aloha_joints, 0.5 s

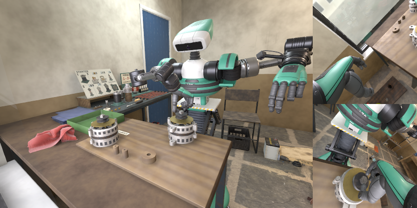R joints 94 9 -79 76 120 -99 -87, 402 69 149, 0 0 -100, -93 36 1, 16, tips 17 25 106, 17 69 108, 6 43 74, -10 41 66, -22 39 59. L joints 75 113 -55 122 104 -59 0, 400 418 221, 1 0 -100, -98 22 -1, 68, tips 15 -5 124, 24 -88 125, 6 -88 125, -10 -40 66, -21 -39 59. Torso joints 224. Base. Camera 1018 361 371, -79 -56 -25, -57 82 -5
[1.304, 1.972, -0.954, 2.132, 1.823, -1.024, 0.002, 0.70, 0.015, -0.005, 0.124, 0.024, -0.088, 0.125, 0.006, -0.088, 0.125, -0.010, -0.040, 0.066, -0.021, -0.039, 0.059, 1.632, 0.159, -1.384, 1.322, 2.101, -1.720, -1.526, 0.17, 0.017, 0.025, 0.106, 0.017, 0.069, 0.108, 0.006, 0.043, 0.074, -0.010, 0.041, 0.066, -0.022, 0.039, 0.059, 0.224, 0.000, 0.000, 0.000]

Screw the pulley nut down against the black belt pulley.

[1.304, 1.972, -0.954, 2.132, 1.823, -1.024, 0.003, 0.71, 0.015, -0.005, 0.124, 0.023, -0.088, 0.125, 0.006, -0.088, 0.125, -0.010, -0.040, 0.066, -0.021, -0.040, 0.059, 1.631, 0.167, -1.385, 1.339, 2.092, -1.701, -1.507, 0.09, 0.018, 0.030, 0.106, 0.018, 0.064, 0.108, 0.006, 0.043, 0.074, -0.010, 0.041, 0.066, -0.021, 0.039, 0.060, 0.224, 0.000, 0.000, 0.000]
